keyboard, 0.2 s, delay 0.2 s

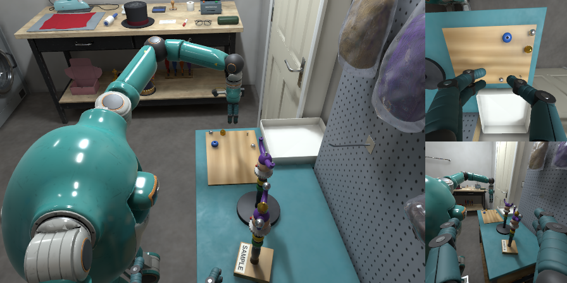R -72 523 254, 26 7 96, 96 -13 -25, 126, tips 0 -75 146, 12 74 147, -12 74 147. L 73 735 1008, 0 100 -1, 4 1 100, 36, tips 0 27 145, 12 -26 147, -12 -26 147. Base. Camera 934, -1 65 76, 100 1 0

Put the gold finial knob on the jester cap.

L> a11 f36 w40 q10 x1
